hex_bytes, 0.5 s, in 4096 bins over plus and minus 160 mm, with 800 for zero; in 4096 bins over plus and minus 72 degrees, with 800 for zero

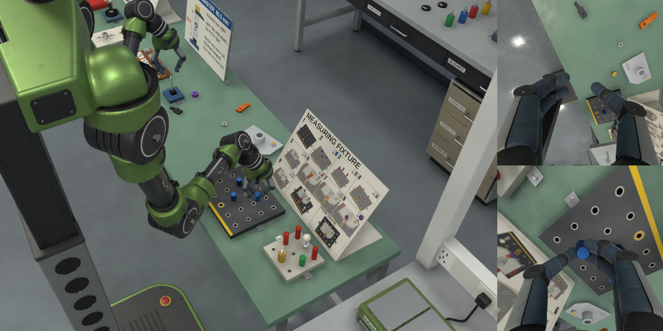R 34 1274 1089, 1 100 -1, -100 1 2, 9, tips 0 -12 145, 12 14 147, -12 13 146. L -275 1037 1462, 0 100 0, 100 0 8, 32, tips 0 25 146, 12 -24 147, -12 -24 146. Base. Camera 1367, 0 72 69, 100 0 0

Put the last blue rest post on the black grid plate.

7C48278A2800800800FFF8007F880C8007FE7F2800800800800800800800800800BEF800800800800800800800800800800800800
